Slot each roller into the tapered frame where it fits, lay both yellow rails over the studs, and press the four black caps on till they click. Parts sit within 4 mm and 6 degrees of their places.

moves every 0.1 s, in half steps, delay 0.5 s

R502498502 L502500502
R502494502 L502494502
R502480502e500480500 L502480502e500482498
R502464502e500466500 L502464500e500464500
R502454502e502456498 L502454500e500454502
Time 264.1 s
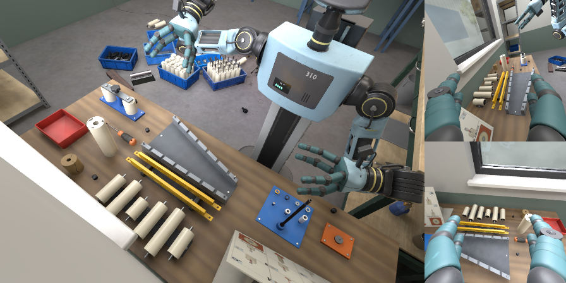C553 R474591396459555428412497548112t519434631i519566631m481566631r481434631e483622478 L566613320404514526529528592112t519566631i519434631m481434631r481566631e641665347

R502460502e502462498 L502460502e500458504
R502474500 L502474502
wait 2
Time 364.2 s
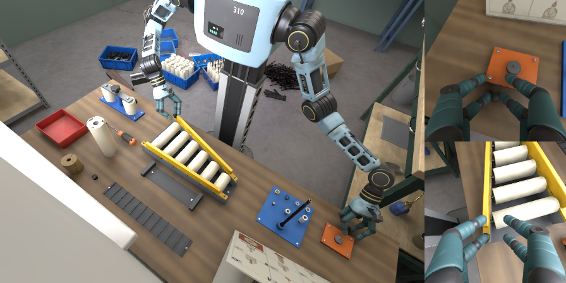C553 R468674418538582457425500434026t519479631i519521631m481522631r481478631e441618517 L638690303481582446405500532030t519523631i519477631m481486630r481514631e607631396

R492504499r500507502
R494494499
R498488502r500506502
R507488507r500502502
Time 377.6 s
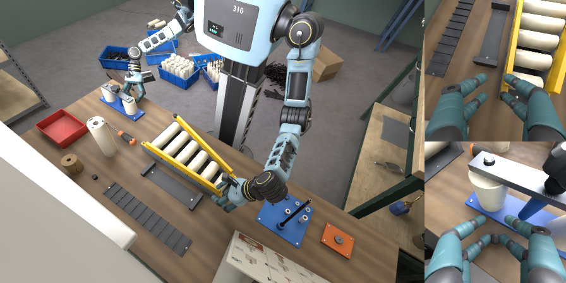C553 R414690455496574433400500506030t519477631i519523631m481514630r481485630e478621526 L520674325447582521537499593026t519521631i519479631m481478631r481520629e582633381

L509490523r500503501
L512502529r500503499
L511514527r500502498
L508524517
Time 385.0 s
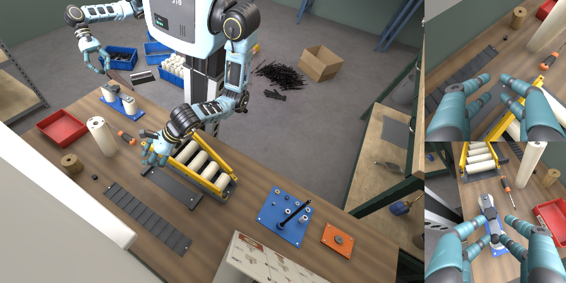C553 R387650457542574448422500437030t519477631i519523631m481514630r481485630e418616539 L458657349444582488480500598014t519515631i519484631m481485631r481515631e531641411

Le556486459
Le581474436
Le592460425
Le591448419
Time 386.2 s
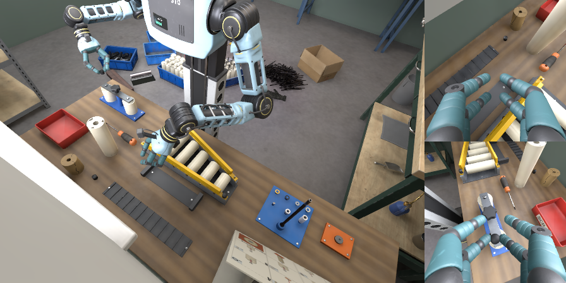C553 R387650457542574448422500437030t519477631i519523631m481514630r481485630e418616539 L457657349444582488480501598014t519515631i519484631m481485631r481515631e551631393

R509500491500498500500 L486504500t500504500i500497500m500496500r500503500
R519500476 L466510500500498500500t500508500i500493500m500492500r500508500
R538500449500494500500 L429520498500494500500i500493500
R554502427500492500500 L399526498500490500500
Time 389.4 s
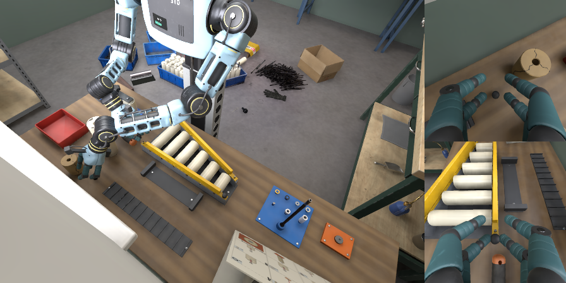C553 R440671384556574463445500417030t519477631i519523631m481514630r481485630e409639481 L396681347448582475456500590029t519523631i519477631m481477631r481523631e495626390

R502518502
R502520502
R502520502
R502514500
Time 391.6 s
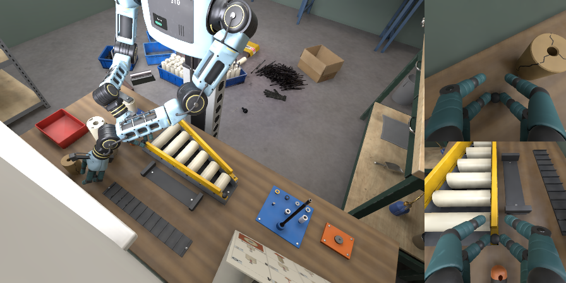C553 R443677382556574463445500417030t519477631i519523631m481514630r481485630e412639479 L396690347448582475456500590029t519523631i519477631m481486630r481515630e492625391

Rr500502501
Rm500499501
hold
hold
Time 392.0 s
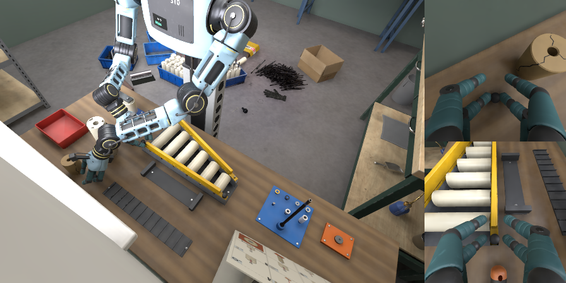C553 R443677382556574463445500417026t519479631i519521631m481521629r481477630e412639479 L396690347448582475456500590029t519523631i519477631m481486630r481515630e492625391

R500488504
R501478506
R505472511
R510472515
R515478520
R517486524
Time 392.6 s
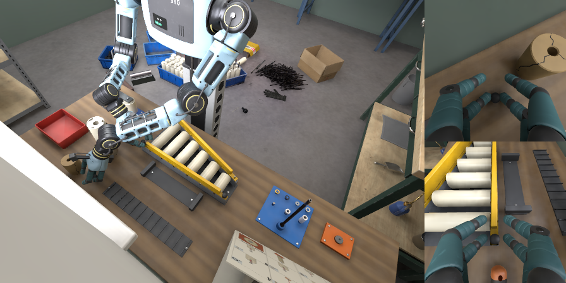C553 R443677382556574463445500417026t519479631i519521631m481521631r481478631e412639479 L396690347448582475456500590029t519523631i519477631m481486630r481515630e492625391

R515498520
R512510515
R507516507
R502520504
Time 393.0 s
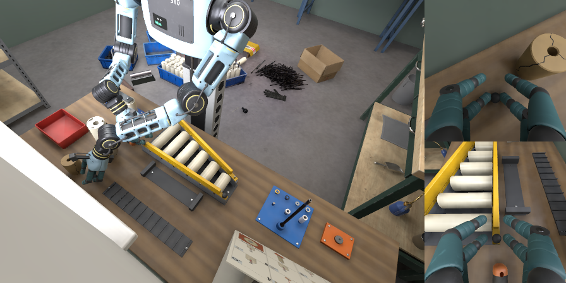C553 R444674383556574463445500417026t519479631i519521631m481521631r481478631e411639480 L396690347448582475456500590029t519523631i519477631m481486630r481515630e492625391

R502524504
R502530504m500501501
R500530504m500501502
R500526504m500498502 L500500500500500498500
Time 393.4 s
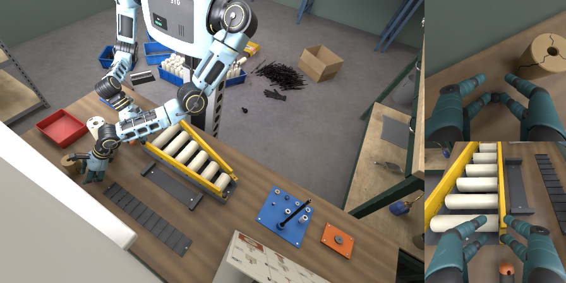C553 R446673386556574463445500417026t519479631i519521631m481521631r481478631e412640483 L396690347448582475456500590029t519523631i519477631m481486630r481515630e492625391

R500514504m500496502
R500502504m500495502
R500494504m500494502
R500488500506502497500m500495502
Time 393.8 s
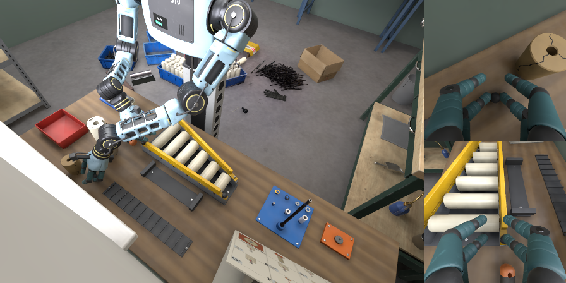C553 R446674386556574462445498417026t519479631i519521631m481520630r481478631e412639483 L396690347448582475455500590029t519523631i519477631m481486630r481515630e492624391

R495488493m500498502
R490490483m500502501
R487502479m500505499
R487514479
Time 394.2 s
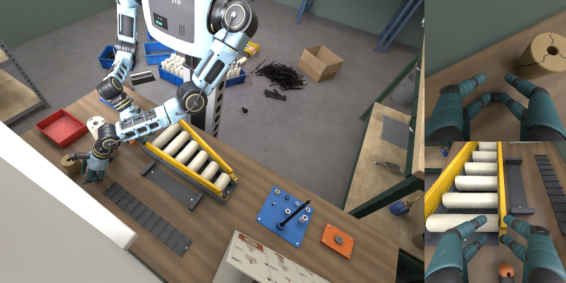C553 R446674386555574461445497416026t519479631i519521631m481519630r481478631e412640483 L396690347449582474455500590029t519523631i519477631m481486630r481515630e491624391

R492526485
R495528493
R500522500
hold
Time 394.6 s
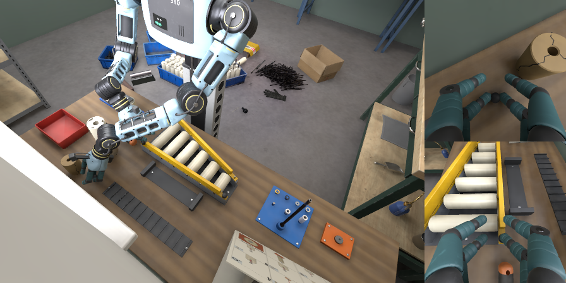C553 R445672385555574463444500417026t519479631i519521631m481517633r481478631e411640482 L396690347449582474456500590029t519523631i519477631m481486630r481515630e491625391

hold
hold
hold
Rt500505500i500495500m500495500r500504500
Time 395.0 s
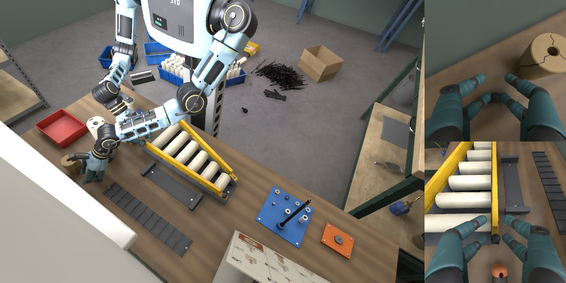C553 R443676382556574463444500417026t519479631i519521631m481521631r481478631e411639479 L396690347449582474456500590029t519523631i519477631m481486630r481515630e491624391

hold
Rt500505500i500495500m500495500r500504500
Rt500501500i500499500m500499500r500501500
Rt500503499i500495498m500494498r500505498
Rt500503498i500494498m500493497r500506498
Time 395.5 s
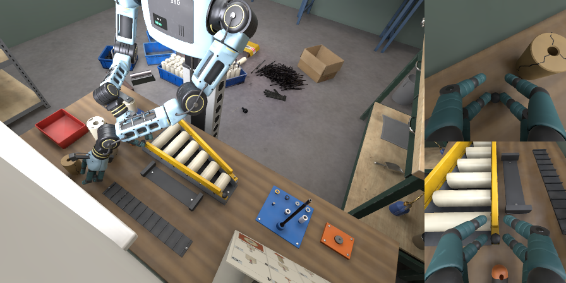C553 R443677382556574463444500417026t519479631i519521631m481521631r481478631e412639479 L396690347449582474455500590029t519523631i519477631m481486630r481515630e491624391

Rt500504498i500494498r500506498
Rt500502499m500494498
Rt500501500
hold
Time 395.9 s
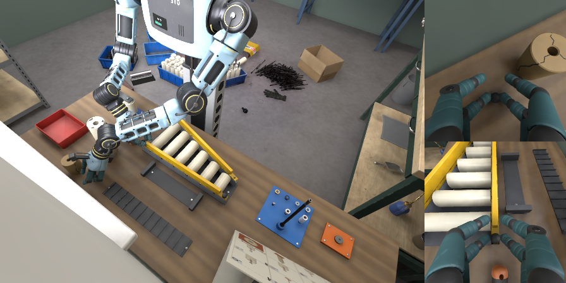C553 R443677382556574463444500417016t519484631i519516631m481517631r481482631e412639479 L396690347449582474456500590029t519523631i519477631m481486630r481515630e491624391

Rm500494498r500504499
R500496500
R500492500
R500484500
R502478502
R502472502
R502472502t500501500m500495499r500504499
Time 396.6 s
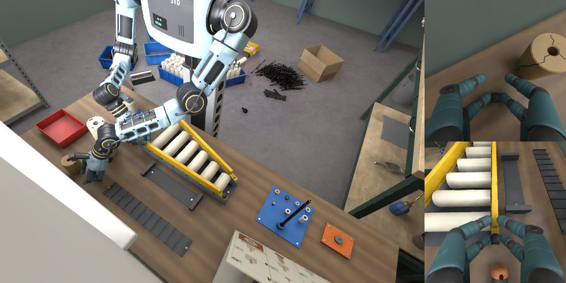C553 R443677382556574463444500417006t519488629i519510629m481515631r481485630e412639479 L396690347449582474456500590029t519523631i519477631m481486630r481515630e491624391

Rt500497502i500505502m500504502r500498502
R500488502
hold
hold
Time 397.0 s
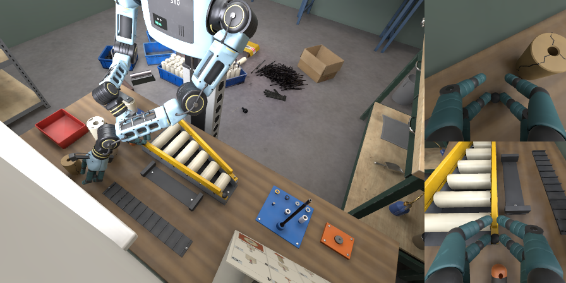C553 R443675382556574463444500417006t519488629i519510629m481513630r481485630e411639479 L396690347449582474456500590029t519523631i519477631m481486630r481515630e491624391

hold
R502488500m500501500 L502490502
R502472500 L504480502500498500500
R502436500 L520460500500494500500
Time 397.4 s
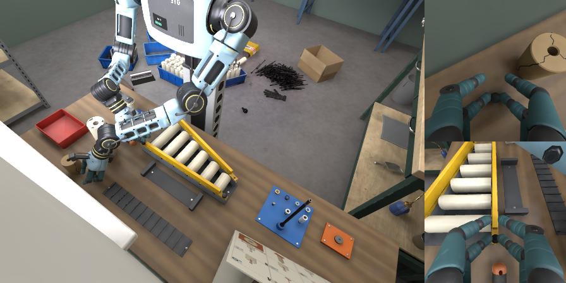C553 R443672382556574463444500417011t519486631i519513630m481512630r481486631e411639479 L396690347449582474456500590029t519523631i519477631m481486630r481515630e491624391

R502406502 L542442499500488500500e558530493
R502406502 L576432499500480502500e586542496
R502424502 L606432497500474502500
R502454500 L629440499500468500500
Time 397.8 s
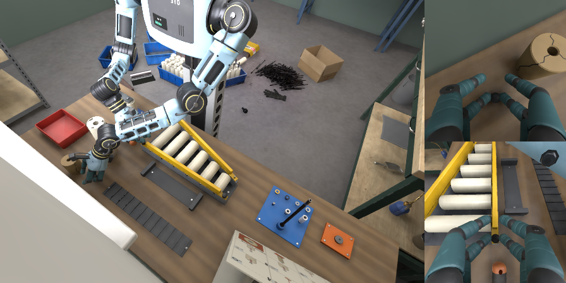C553 R443672382556574463444500417013t519485631i519515631m481514631r481485631e411639479 L396690347449582475456500590029t519523631i519477631m481486630r481515630e492624391

L641450497500462500500
L645458497500458498500
L647462497500454498500
L647466497500452498500e595518535
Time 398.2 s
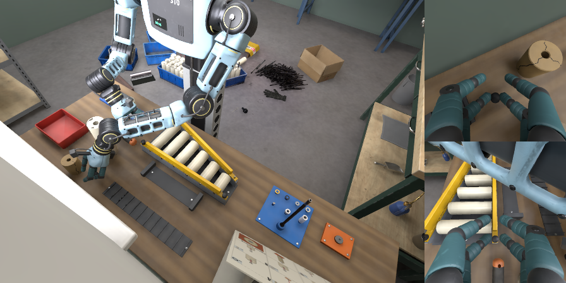C553 R443660382555574463444500417013t519485631i519515631m481515631r481485631e409639477 L401683346450582472451500587029t519523631i519477631m481486630r481515630e499629390

L647472497500448498500e591512535
L644476495500448498500
L642478495500446498500
L640480495500446498500
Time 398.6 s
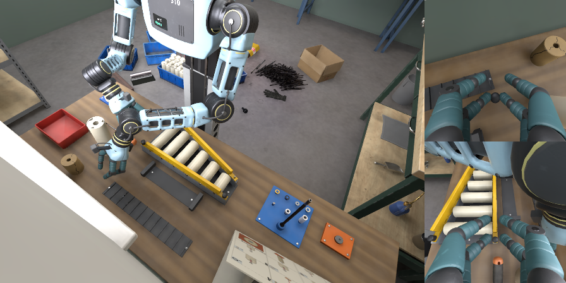C553 R443654382556574463444500417013t519485631i519515631m481515631r481485631e409638475 L422674346456582463435499576029t519523631i519477631m481486630r481515630e517635394

L638484495498446498500e568496544
L638486495498446498500e566492542
L638488495500446498500e564488543
L640490495500446498500e560486545
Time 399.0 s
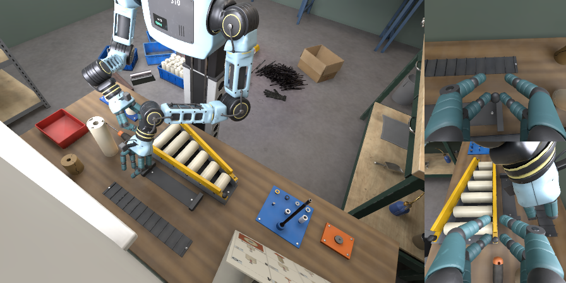C553 R443654382556574463444500417013t519485631i519515631m481515631r481485631e409638475 L445669345467582453418499557029t519523631i519477631m481486630r481515630e532638399

L642492495500446498500e558484547
L646494495500446498500e556482550
L648498494500448498500e553480552
L650500494500450498500e551478552
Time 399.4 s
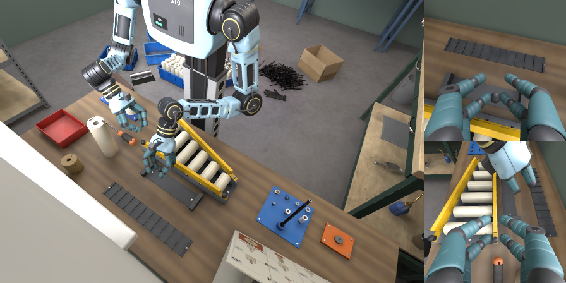C553 R443654382556574463444500417013t519485631i519515631m481515631r481485631e409638475 L467666343482582446405499531029t519523631i519477631m481486630r481515630e544638407

L651504496500452498500e547474555
L650508494500454498500e532480565
L648512494500458498500e515484573
L645522497500462496500e510484567
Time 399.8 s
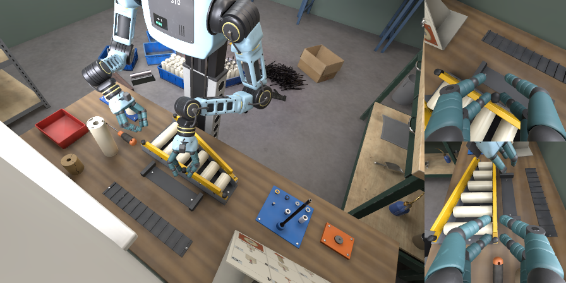C553 R443654382556574463444500417013t519485631i519515631m481515631r481485631e409638475 L490665342498582443400499503029t519523631i519477631m481486630r481515630e554635414

L635530498500468496500e513482557
L603532500500476496500e512486537
L566530500500484498500
L534520502
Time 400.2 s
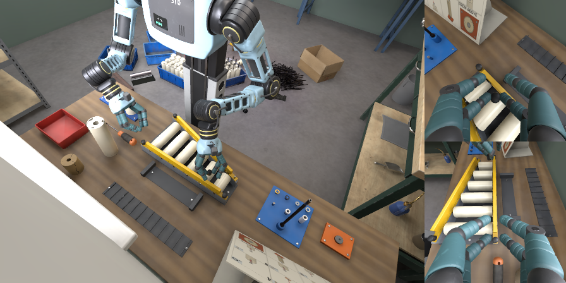C553 R443654382556574463444500417013t519485631i519515631m481515631r481485631e409638475 L513665341512582445403499477029t519523631i519477631m481486630r481515630e562631423

hold
hold
R500498504
hold
